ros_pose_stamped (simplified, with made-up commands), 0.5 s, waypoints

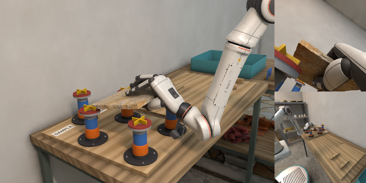R 735 269 1009, 97 -7 -22, 22 -5 98, 14, tips 20 33 178, 30 67 177, 6 70 175, -18 70 171, -39 73 155. Base. Camera 241 1080 1355, 47 -81 -34, -87 -49 -4
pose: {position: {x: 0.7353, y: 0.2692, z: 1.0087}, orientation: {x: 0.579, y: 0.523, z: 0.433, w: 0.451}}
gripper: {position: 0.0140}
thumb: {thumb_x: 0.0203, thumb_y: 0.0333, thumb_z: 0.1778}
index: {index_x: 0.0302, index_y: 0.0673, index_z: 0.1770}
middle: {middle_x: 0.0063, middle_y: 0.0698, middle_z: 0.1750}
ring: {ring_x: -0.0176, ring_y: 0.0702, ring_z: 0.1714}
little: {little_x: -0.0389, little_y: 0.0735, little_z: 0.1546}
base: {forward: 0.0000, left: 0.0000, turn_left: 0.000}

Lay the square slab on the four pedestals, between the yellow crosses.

pose: {position: {x: 0.7323, y: 0.2691, z: 0.9982}, orientation: {x: 0.586, y: 0.527, z: 0.427, w: 0.444}}
gripper: {position: 0.0425}
thumb: {thumb_x: 0.0215, thumb_y: 0.0257, thumb_z: 0.1764}
index: {index_x: 0.0308, index_y: 0.1014, index_z: 0.1752}
middle: {middle_x: 0.0063, middle_y: 0.0896, middle_z: 0.1762}
ring: {ring_x: -0.0176, ring_y: 0.0961, ring_z: 0.1724}
little: {little_x: -0.0394, little_y: 0.0954, little_z: 0.1551}
base: {forward: -0.0001, left: -0.0001, turn_left: 0.000}
